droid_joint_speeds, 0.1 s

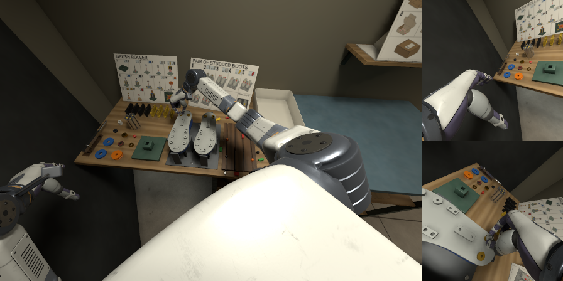R joints 44 31 -23 69 62 -75 -39, 661 -284 133, -1 0 -100, 70 72 -1, 3, tips 14 34 124, 16 59 125, 7 44 67, -10 40 60, -21 40 54. L joints 19 18 -10 135 12 -102 28, 496 197 253, 18 -9 -98, -98 -8 -18, 96, tips 15 12 123, 21 -106 124, 4 -106 125, -13 -107 122, -28 -104 102. Torso joints 817. Base. Head -40 54. Camera 106 -47 670, 45 -37 -81, -64 -77 0

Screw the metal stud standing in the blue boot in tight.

[-0.34, -0.24, 0.14, 0.68, -1.74, -0.14, 2.49, 1.00, 0.000, 0.000, 0.000, 0.000, 0.000, 0.000, 0.000, 0.000, 0.000, 0.000, 0.000, 0.000, -0.002, 0.006, -0.012, -0.02, 0.00, 0.00, 0.00, 0.00, 0.02, 0.00, 0.00, 0.000, 0.000, 0.000, 0.000, 0.000, 0.000, 0.000, 0.000, 0.000, 0.000, 0.000, 0.000, 0.000, 0.000, 0.000, 0.005, 0.000, 0.000, 0.00, 0.00, 0.00]
